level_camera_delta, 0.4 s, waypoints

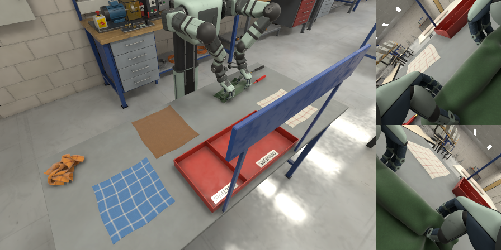R 253 748 976, 8 99 7, 68 0 -73, 24, tips 12 15 105, 18 52 105, 3 51 107, -11 45 103. L 364 748 1083, -9 99 -8, -68 0 74, 50, tips 13 6 104, 17 -58 106, 3 -56 106, -11 -54 103. Base. Camera 770, -1 72 69, 100 1 0

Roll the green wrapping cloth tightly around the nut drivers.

R500500500500500500479t501517497i500493498m501494497r500499500 L500501500500500500486t499492501i501506500m501504498r501501499
